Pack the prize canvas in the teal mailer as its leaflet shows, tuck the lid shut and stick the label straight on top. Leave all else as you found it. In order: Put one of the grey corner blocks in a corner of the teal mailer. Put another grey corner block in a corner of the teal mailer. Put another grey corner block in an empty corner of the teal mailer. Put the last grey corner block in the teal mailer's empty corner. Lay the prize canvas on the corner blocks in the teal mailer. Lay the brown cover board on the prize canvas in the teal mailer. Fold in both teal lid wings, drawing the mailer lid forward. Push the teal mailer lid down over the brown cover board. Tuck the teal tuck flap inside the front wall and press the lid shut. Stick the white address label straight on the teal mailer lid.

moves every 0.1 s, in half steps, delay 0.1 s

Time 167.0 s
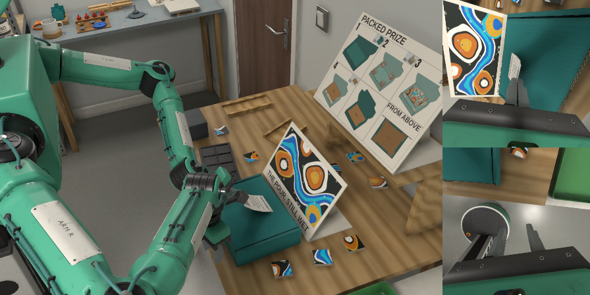C538 R479710415500600500558500419040e455632328 L499726477566571526434570474000e437660547

L485534495
L491524497
L492516499
L496506501
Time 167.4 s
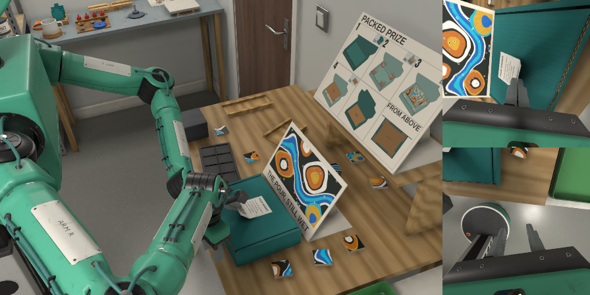C538 R479710415500600500559500419040e455632328 L498732476566571526434571474000e435663546

hold
L497498501
hold
L497498501500500500522
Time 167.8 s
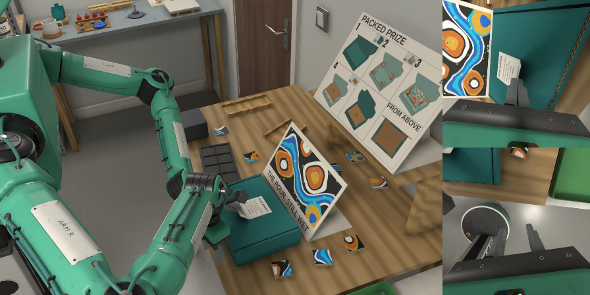C538 R479710415500600500558500419040e455632328 L497733476566571526434571474000e435664546

hold
hold
L497498501
L496498501
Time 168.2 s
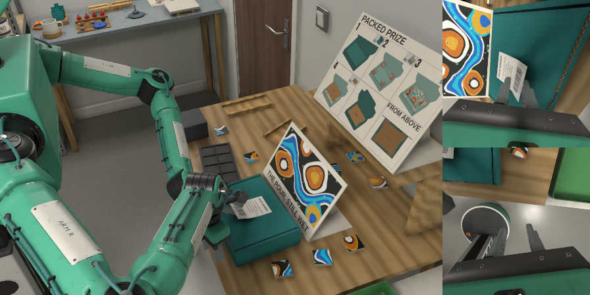C538 R479710415500600500558500419040e455632328 L497733476566571526434570474022e435664546

L487494495
L476490491499500502500
L468482488496500511500e504492501
L471476492491500524500e507480511
